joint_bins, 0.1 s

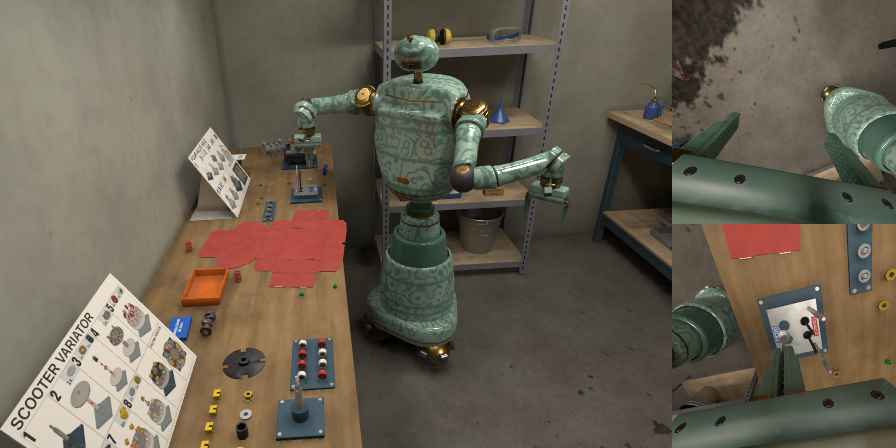R joints 50 76 -40 131 128 -123 49, 347 -340 154, 1 1 -100, 68 -73 -1, 3. L joints 69 14 95 120 65 131 0, 154 573 83, 0 0 -100, 0 -100 0, 110. Torso joints 349. Base. Camera 1692 987 832, -67 -59 -46, -65 76 -4

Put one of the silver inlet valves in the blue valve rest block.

122 128 127 127 119 135 123 0 128 128 128 128 128 128 128 255 128 128 128 128
